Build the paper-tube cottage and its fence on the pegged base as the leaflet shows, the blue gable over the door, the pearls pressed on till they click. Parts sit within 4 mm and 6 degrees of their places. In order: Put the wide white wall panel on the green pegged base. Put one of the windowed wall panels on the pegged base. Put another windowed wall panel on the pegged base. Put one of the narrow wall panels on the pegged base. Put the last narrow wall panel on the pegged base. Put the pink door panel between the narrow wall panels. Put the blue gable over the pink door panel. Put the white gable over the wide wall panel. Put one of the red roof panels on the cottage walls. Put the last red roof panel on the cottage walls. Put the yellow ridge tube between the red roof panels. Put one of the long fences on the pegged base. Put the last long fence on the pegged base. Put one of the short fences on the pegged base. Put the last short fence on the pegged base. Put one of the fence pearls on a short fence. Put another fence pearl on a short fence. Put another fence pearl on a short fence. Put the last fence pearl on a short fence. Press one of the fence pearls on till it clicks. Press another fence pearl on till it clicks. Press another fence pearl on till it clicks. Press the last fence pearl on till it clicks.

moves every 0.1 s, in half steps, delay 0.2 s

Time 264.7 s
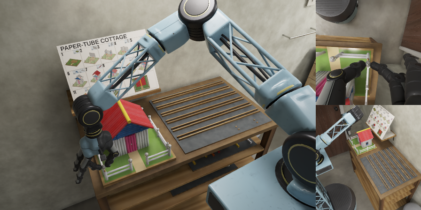C538 R436688395499600501408500460011t500481676i530600674m500515677r470600674e528560435

R500506500
R500510498
R500512498
R500512498
R500512500
R500512500
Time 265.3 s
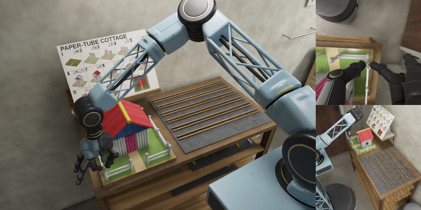C538 R436690395499600501408500460011t500481676i530600674m500515677r470600674e527561435

R500510500m500491497
hold
hold
hold
Rt500505498m500494498
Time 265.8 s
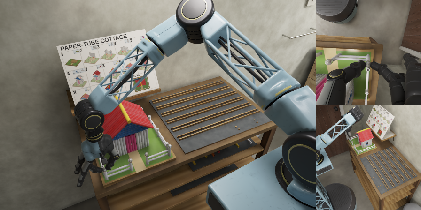C538 R436692395499600501408500460011t500481676i530600674m500515678r470600674e526563435

R500498500t500501500m500499500
Rt500499500m500501500
R500496500
Rt500499500
R500496500t500499500m500501500
